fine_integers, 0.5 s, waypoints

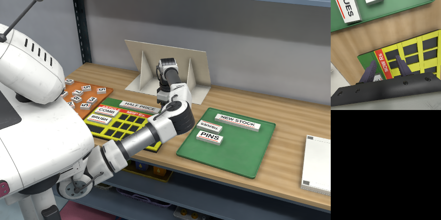R 774 232 958, 0 1 -100, -91 -42 -1, 54. Base. Camera -7 -773 1801, 51 67 -55, 79 -61 -1
77386,23191,95784,-26422,16834,9,5415,0,0,0

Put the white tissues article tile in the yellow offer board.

90081,10972,93663,-25980,17489,-97,5415,-14,14,0
